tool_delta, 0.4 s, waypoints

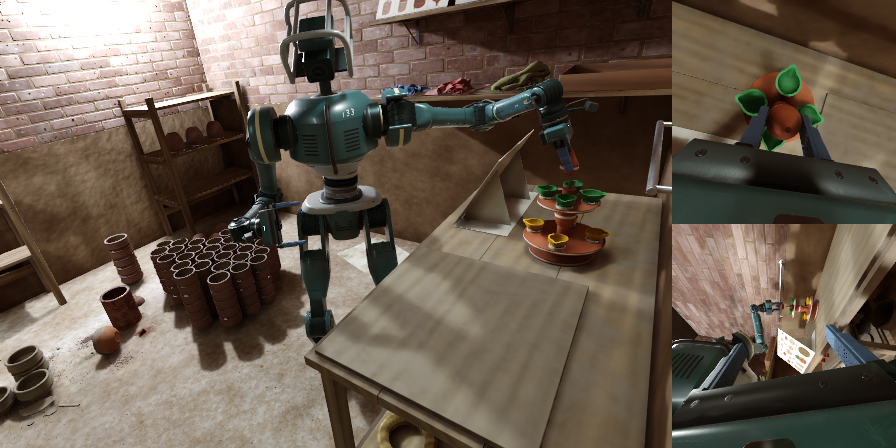R -177 472 1033, 97 -11 -20, 3 94 -35, 110. L 604 377 997, 30 93 -22, -57 -1 -82, 43. Base. Camera 655, -6 43 90, 99 13 0

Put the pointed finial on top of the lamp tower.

R500500500 L499500522501500499490 B500500500
